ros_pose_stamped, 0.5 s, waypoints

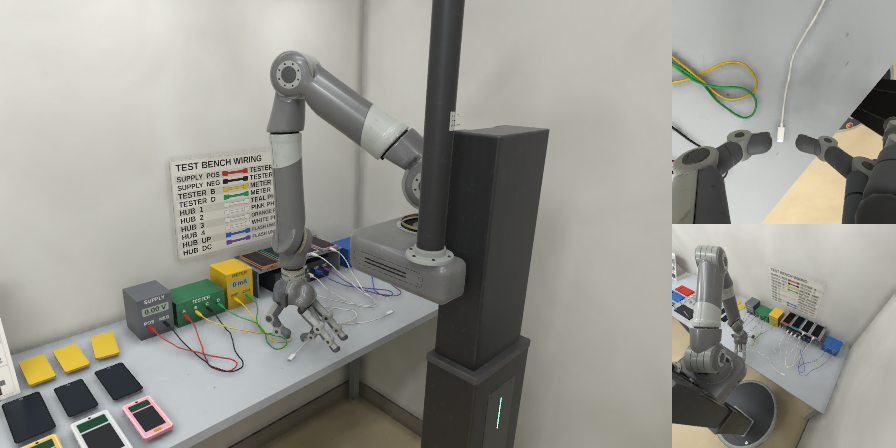R 338 176 53, -2 -1 -100, -88 -47 2, 28, tips 0 -27 157, 30 124 157, 0 24 160, -30 124 157. Base. Camera -559 854 721, 71 -64 -30, -67 -74 1
pose: {position: {x: 0.3385, y: 0.1757, z: 0.0533}, orientation: {x: 0.856, y: -0.516, z: -0.006, w: 0.009}}
gripper: {position: 0.0276}
thumb: {thumb_x: 0.0000, thumb_y: -0.0266, thumb_z: 0.1574}
index: {index_x: 0.0303, index_y: 0.1244, index_z: 0.1569}
middle: {middle_x: 0.0000, middle_y: 0.0243, middle_z: 0.1600}
ring: {ring_x: -0.0303, ring_y: 0.1245, ring_z: 0.1568}
base: {forward: 0.0000, left: 0.0000, turn_left: 0.000}

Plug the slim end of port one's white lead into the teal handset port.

pose: {position: {x: 0.3406, y: 0.1745, z: 0.0179}, orientation: {x: 0.856, y: -0.517, z: -0.007, w: 0.005}}
gripper: {position: 0.0194}
thumb: {thumb_x: 0.0000, thumb_y: -0.0240, thumb_z: 0.1564}
index: {index_x: 0.0303, index_y: 0.1237, index_z: 0.1574}
middle: {middle_x: 0.0000, middle_y: 0.0195, middle_z: 0.1590}
ring: {ring_x: -0.0303, ring_y: 0.1238, ring_z: 0.1573}
